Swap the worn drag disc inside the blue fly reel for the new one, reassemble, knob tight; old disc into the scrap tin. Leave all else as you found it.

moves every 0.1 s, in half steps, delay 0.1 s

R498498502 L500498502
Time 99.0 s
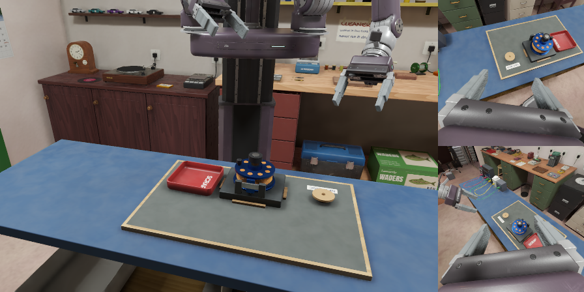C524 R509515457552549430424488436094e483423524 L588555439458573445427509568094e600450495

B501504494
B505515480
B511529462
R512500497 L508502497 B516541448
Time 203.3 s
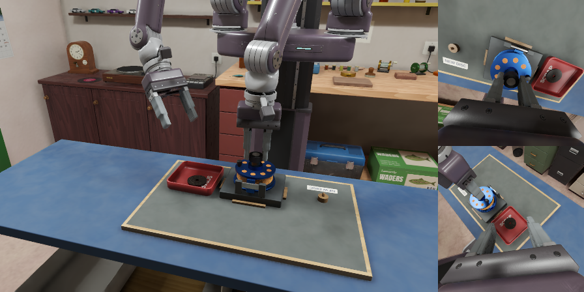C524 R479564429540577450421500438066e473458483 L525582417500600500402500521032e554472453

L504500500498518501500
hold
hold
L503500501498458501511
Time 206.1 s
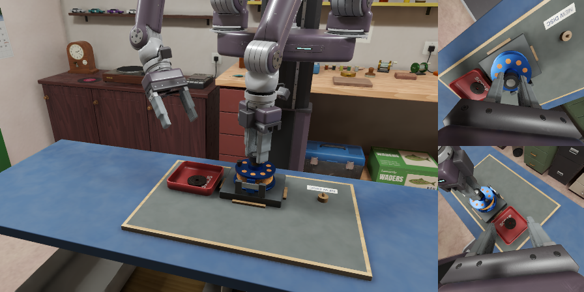C524 R479564429540577450421500438066e473458483 L525582417500600500550500414032e554472453

L501500502500576500500
L501500502501576502500
L501500504501578502500
L501500504500578500500
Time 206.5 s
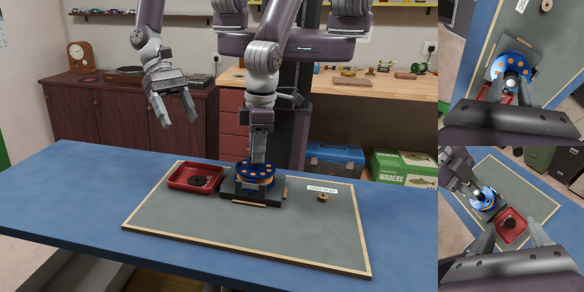C524 R479564428540577450421500438066e473458483 L526582417500600500496500400032e554472453

L501500504500578500500
L501500504501578502500
L501500504501578502500
L502500506500578500500
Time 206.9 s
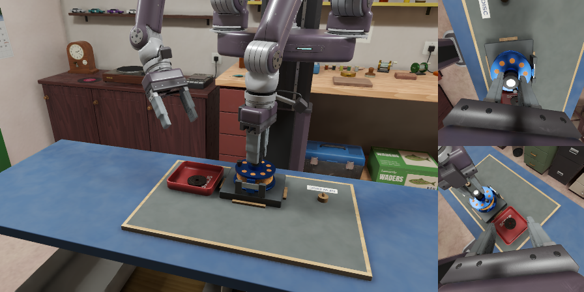C524 R479564428540577450421500438066e473458483 L525582417500600500442500419032e554472453

L502500506500576500500
L502500506501578502500
L502500506501578502500
L502500506500578500500
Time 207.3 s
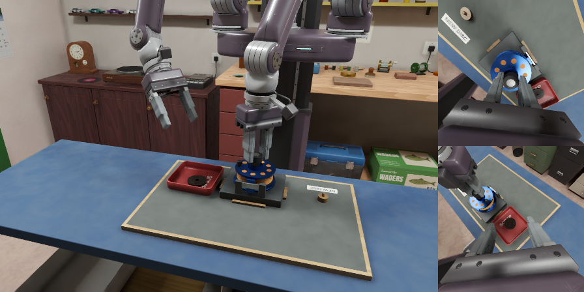C524 R479564428540577450421500438066e473457483 L525582416500600500407500464032e554472453

L504500505501578502500
L504500505501578502500
L505500507501578502500
L505500507501560502500
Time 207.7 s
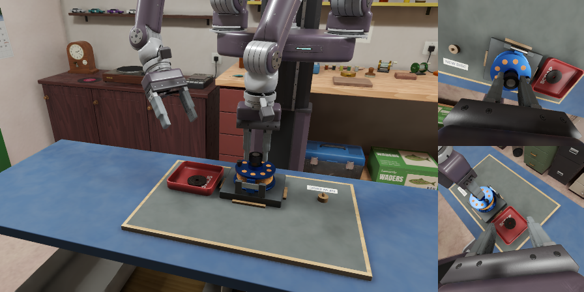C524 R479564428540577450421500438066e473457483 L525582416500600500402500521032e554473453

L505500507501528502500
hold
L505500507501500502500
hold
L503498503500500500500
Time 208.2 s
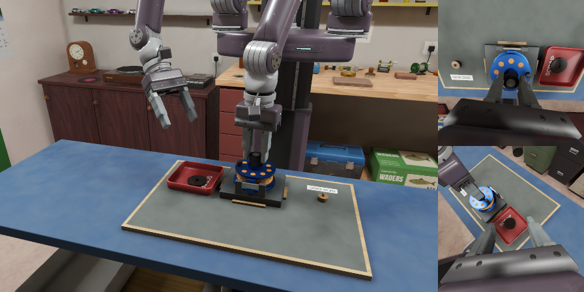C524 R479564428540577450421500438066e473457483 L525582416500600500409501540032e554472453

hold
hold
hold
L503498501500500500500
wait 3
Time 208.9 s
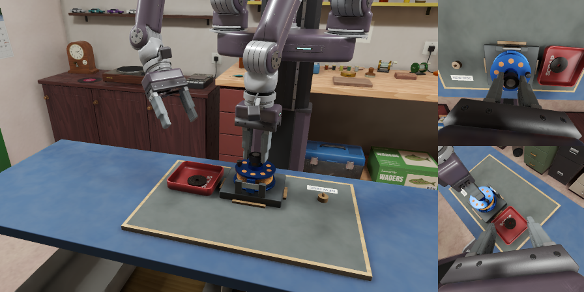C524 R479564429540577450421500438066e473458483 L525582416500600500409501541032e554473453

L503498503501456502510
L504500505501414502500
L504500505501400502500
L503498503500400500500
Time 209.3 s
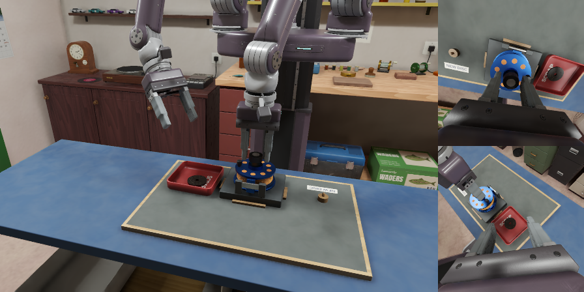C524 R479564428540577450421500438066e473458483 L525582417500600500401500511042e554473453

L503498501500400500500
L503498501500400500500
L503498501500400500500
L503498501500400500500
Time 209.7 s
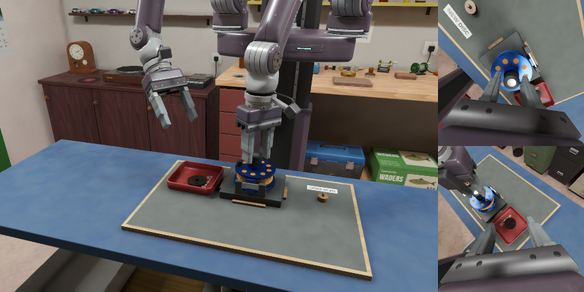C524 R479564428540577450421500438066e473458483 L525582417500600500419500441042e554473453

L503498501501398502500
L503498501501398502500
L503498501502400499500
L503498501502400499500
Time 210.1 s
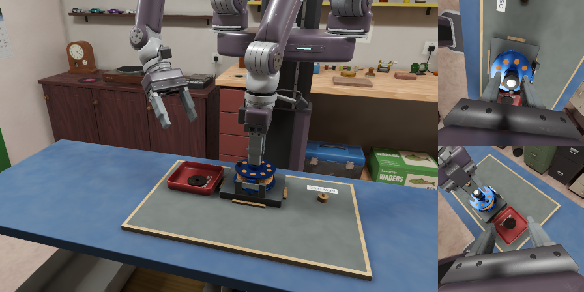C524 R479564428540577450421500438066e473458483 L525582417500600500482500402042e554472453

L501498502500400500500
L503498503500406500500
L503498503500442500500
hold
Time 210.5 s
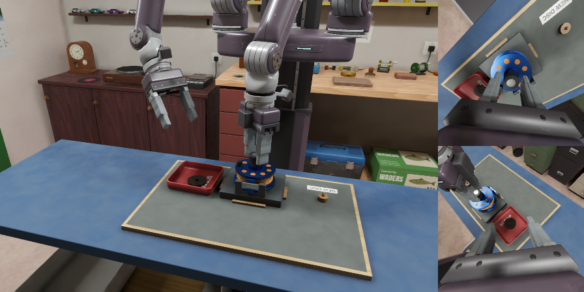C524 R479564428540577450421500438066e473458483 L525582417500600500552500414042e554473453

hold
hold
L503498501500500500481
hold
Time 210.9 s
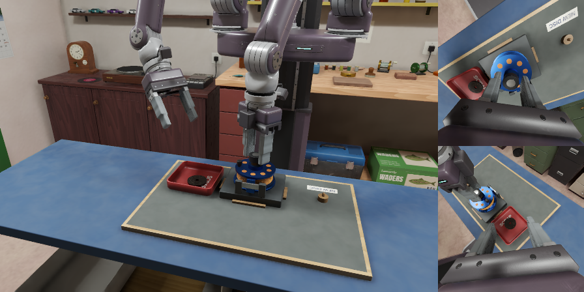C524 R479564428540577450421500438066e473458483 L525582417500600500559500419034e554473453

hold
hold
L503498501500518500500
L503498501500548500500
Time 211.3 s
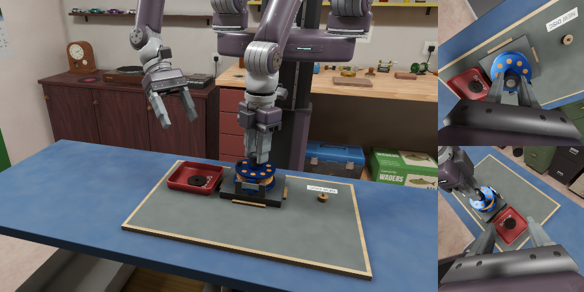C524 R479564428540577450421500438066e473458483 L525582417500600500558500419032e554473453

L503498501500570500500
L501498502500578500500
L501498502500578500500
L501498502500578500500
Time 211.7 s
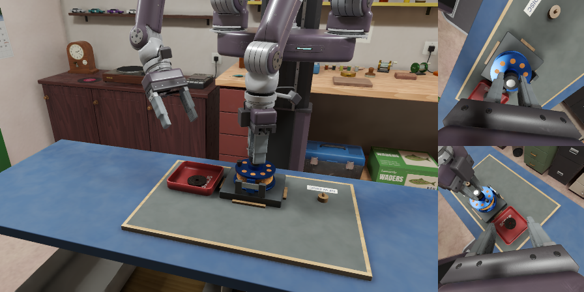C524 R479564428540577450421500438066e473458483 L526582417500600500511500401032e554473453

L501498504500580500500
L501498504500578500500
L501498504501578502500
L501498504501578502500
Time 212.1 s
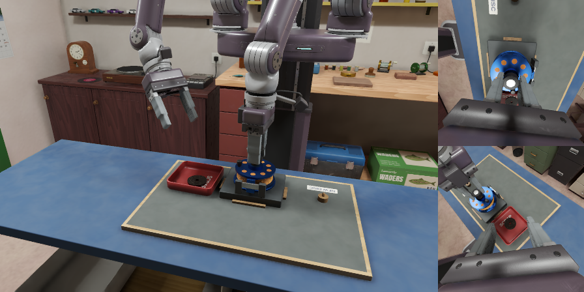C524 R479564428540577450421500438066e473458483 L525582417500600500454500411032e554473453

L501498504500580500500
L502498506500580500500
L502498506500578500500
L502498506500578500500
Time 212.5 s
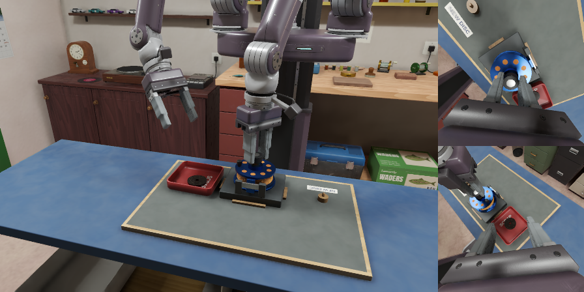C524 R479564428540577450421500438066e473457483 L525582416500600500412500452032e554473453

L502498506499578503500
L504498505499578503500
L504498505501578502500
L504498505501578502500
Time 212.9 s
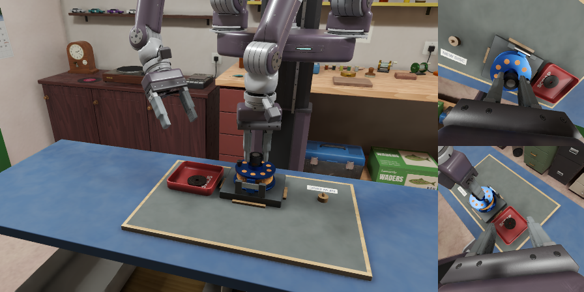C524 R479564428540577450421500438066e473457483 L525582416500600500401500515032e554473453

L505498507501562502500
L505498507501530502500
hold
hold
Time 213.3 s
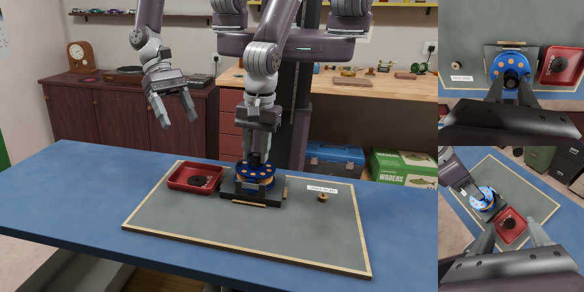C524 R479564428540577450421500438066e473457483 L525582416501600500409501542032e554473453

L503498503500500500500
hold
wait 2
L503498501500500500500
hold
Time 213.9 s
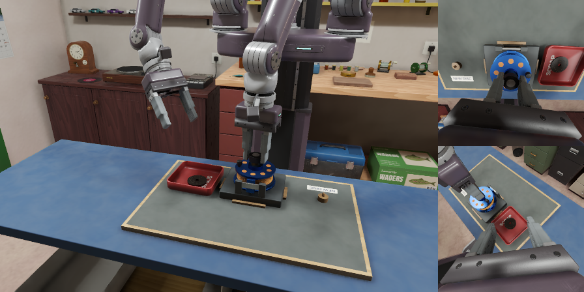C524 R479564428540577450421500438066e473457483 L525582416501600500409501542032e554473453

hold
hold
L503498501500492500511
L503498503501458502500
L504498505501420502500
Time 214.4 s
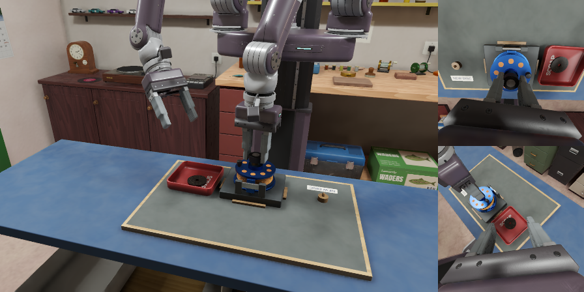C524 R479564428540577450421500438066e473458483 L525582416501600500407501537032e554473453

L505498507501402502500
L505498507501400502500
L504498505501398502500
L503498503501400502500
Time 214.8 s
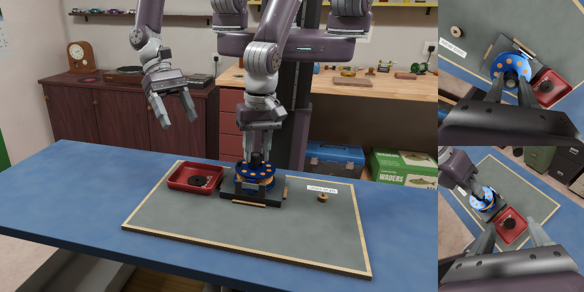C524 R479564428540577450421500438066e473457483 L525582417501600500403501476043e554473453

L503498501501400502500
L503500501500400500500
L503498501500400500500
L501498502500400500500
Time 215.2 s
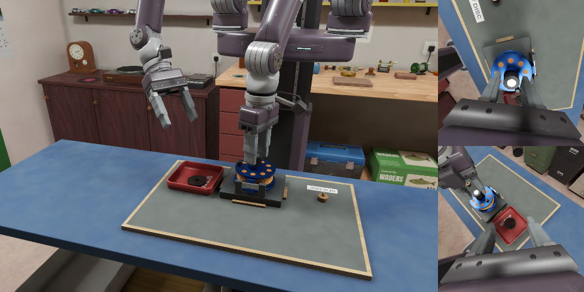C524 R479564429540577450421500438066e473458483 L526582417500600500445500417043e554473453

L501498504500400500500
L503498503500400500500
L503498501501400502500
L503498501501406502500
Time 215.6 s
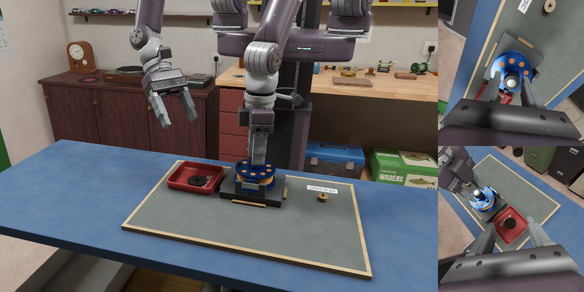C524 R479564429540577450421500438066e473458483 L525582417500600499516499401043e554473453

L503498501502440499500
hold
L503498501500498500500
hold
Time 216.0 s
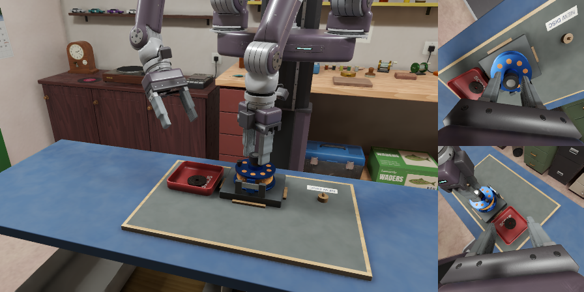C524 R479564428540577450421500438066e473458483 L525582417500600500558500418043e554473453

L503498501500500500480
hold
hold
hold
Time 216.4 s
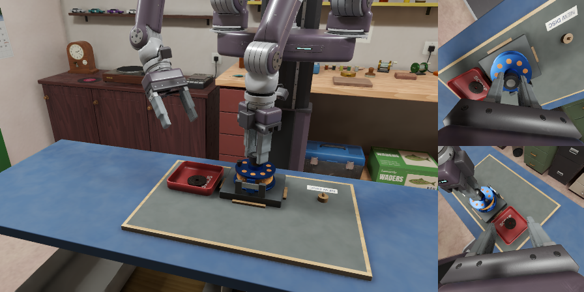C524 R479564429540577450421500438066e473458483 L525582417500600500558500418032e554473453

L503498501500518500500
L503498501500548500500
L503498501498570501500
L503498501499578503500
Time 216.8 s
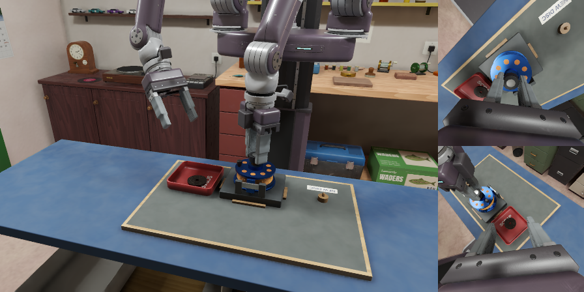C524 R479564428540577450421500438066e473458483 L525582417500600500538500407032e554473453

L501498502499578503500
L501498504498578501500
L501498504500578500500
L501498504500578500500
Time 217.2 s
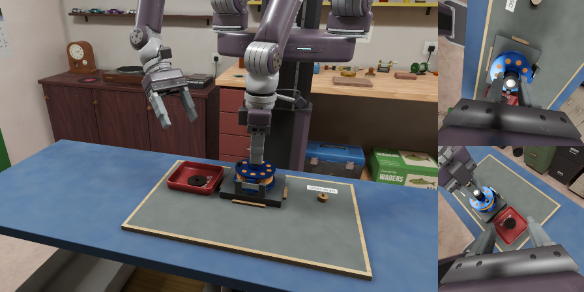C524 R479564428540577450421500438066e473458483 L525582417500600500480500402032e554473453

L501498504498578501500
L501498504498578501500
L503498503500488500500
hold
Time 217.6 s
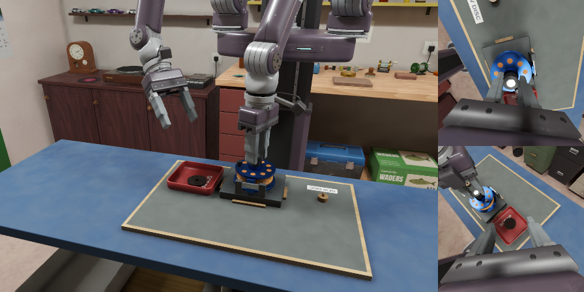C524 R479564428540577450421500438066e473457483 L525582417500600500443500418032e554473453

hold
hold
hold
L501498504500514500500
L501498504500530500500
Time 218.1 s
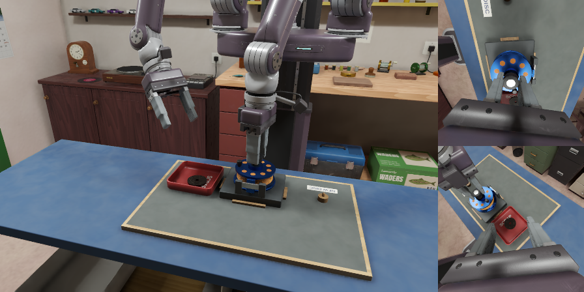C524 R479564428540577450421500438066e473457483 L525582417500600500448500414032e554473453

L501498504500540500500
L501498504500540500500
L503498503500528500500
hold
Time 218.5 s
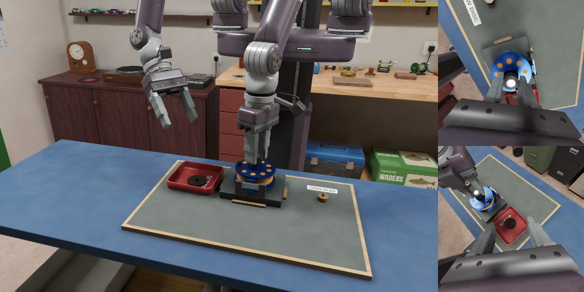C524 R479564428540577450421500438066e473457483 L525582417500600500430500429032e554473453

hold
hold
L503498501500500500500
hold
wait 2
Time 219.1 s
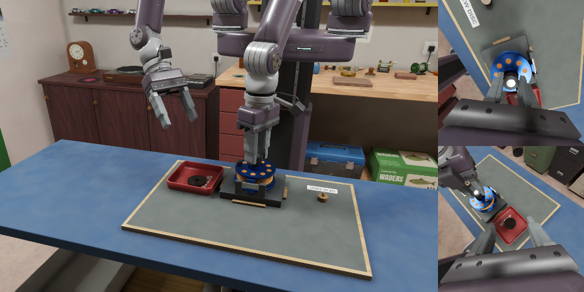C524 R479564429540577450421500438066e473458483 L525582417501600500429500429032e554473453

L503498501500500500511
hold
hold
hold
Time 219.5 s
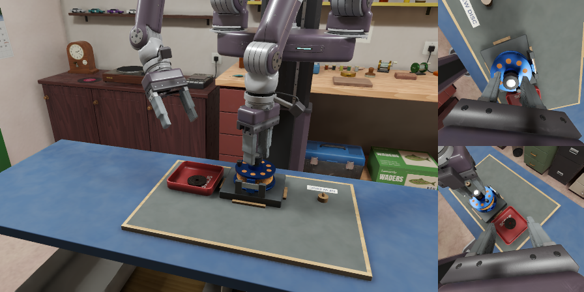C524 R479564428540577450421500438066e473458483 L525582417501600500429500429043e554473453

L503496501500500500517
L503486503500502500500
L503470503
L509452507501498502500
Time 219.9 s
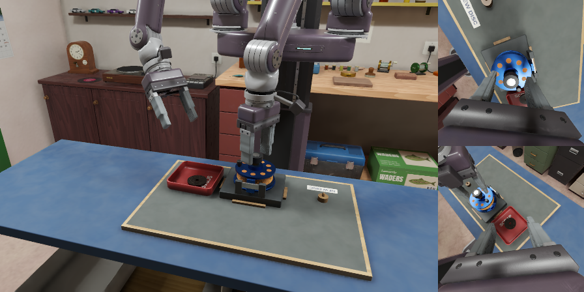C524 R479564428540577450421500438066e473458483 L525579417501600500429500430060e554471454

L521438511501492502500
L540440517500482500500
L556448524500472500500
L562456528502466499500
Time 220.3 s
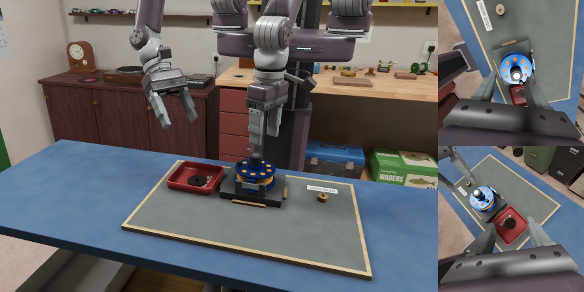C524 R479564429540577450421500438066e473458483 L531569419500600500435500424060e558461456

L561462526502468499500
L548470520501476497500
L533480515501482497500
L518488508
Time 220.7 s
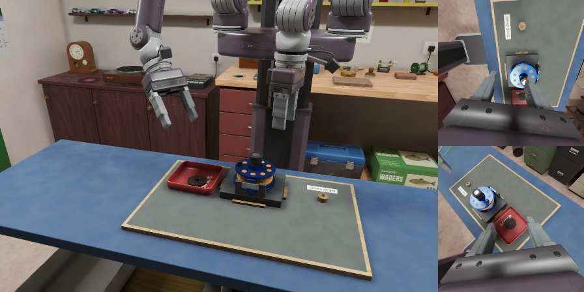C524 R479564429540577450421500438066e473458483 L542562424500600500452500412060e566450460

hold
L503498501500500500500
hold
hold
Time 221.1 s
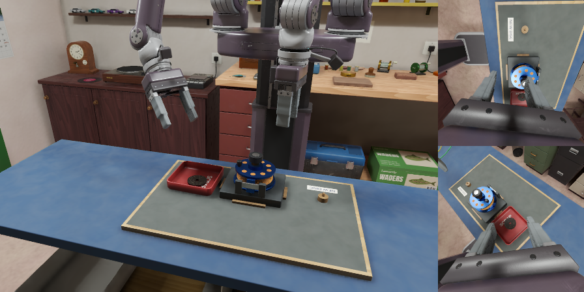C524 R479564428540577450421500438066e473458483 L543561425500600500455500411060e567449460

hold
hold
hold
hold
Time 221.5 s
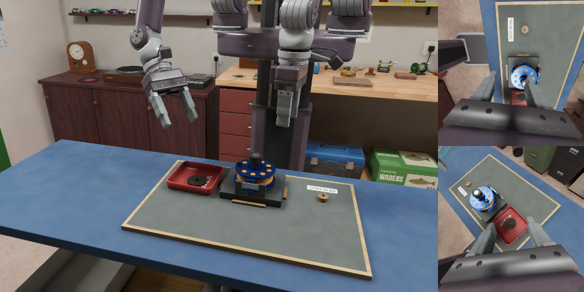C524 R479564428540577450421500438066e473458483 L543561425500600500455500411060e567449460

hold
hold
hold
hold
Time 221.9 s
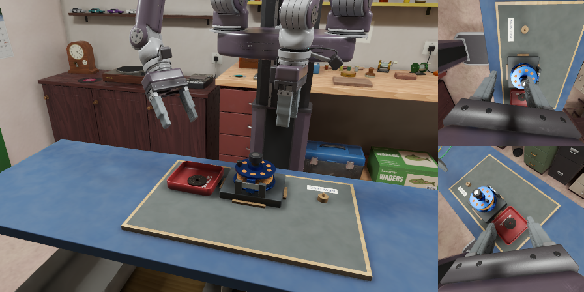C524 R479564428540577450421500438066e473458483 L543561425500600500455500411060e567449460

done
